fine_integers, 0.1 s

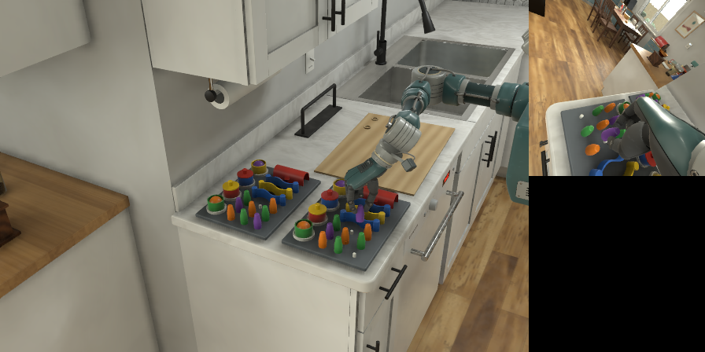R 432 212 120, 1 0 -100, 75 66 0, 6, tips 15 32 124, 15 60 126, 7 46 63, -10 43 56, -22 42 51. Base. Camera -31 1332 955, 48 -71 -52, -84 -53 -5
43245,21183,12015,12974,28547,-11,601,1496,3189,12425,1546,6030,12565,690,4551,6285,-1046,4267,5606,-2211,4203,5118,0,0,0

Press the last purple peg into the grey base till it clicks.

41560,25947,10993,11721,29096,127,0,1589,4324,12106,1711,4802,12161,687,4554,6278,-1066,4296,5581,-2174,4204,5128,0,3,0
